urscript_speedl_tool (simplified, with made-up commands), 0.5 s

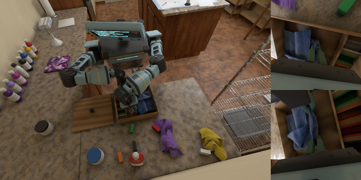R -63 813 514, 38 85 -36, -92 34 -17, 8. L -48 812 412, 30 95 6, -94 31 -15, 9. Base. Camera 1763, -4 82 57, 100 5 0

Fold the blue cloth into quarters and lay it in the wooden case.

right: speedl(in_tool([0.003, 0.031, -0.003, -0.02, 0.00, 0.00]), a=5)
right: rq_move(241)
left: speedl(in_tool([0.000, 0.031, -0.005, -0.02, 0.01, -0.01]), a=5)
left: rq_move(239)
set_base([0.000, 0.000, 0.000])
